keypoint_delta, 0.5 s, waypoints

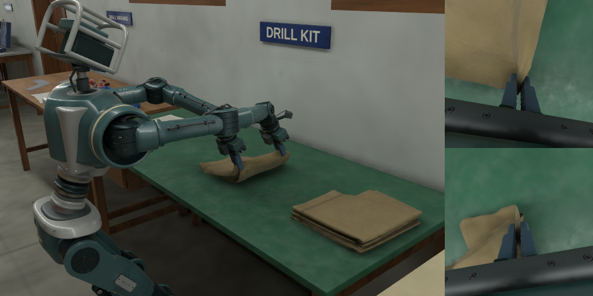R 208 640 1641, 35 90 27, 59 1 -81, 8. L 36 639 1514, 29 95 14, 58 -6 -81, 8. Base. Camera 1519, -1 35 94, 100 4 0

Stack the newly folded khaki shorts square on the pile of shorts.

R500469500505500495500499502 L499469499501499499506499492 B500500500
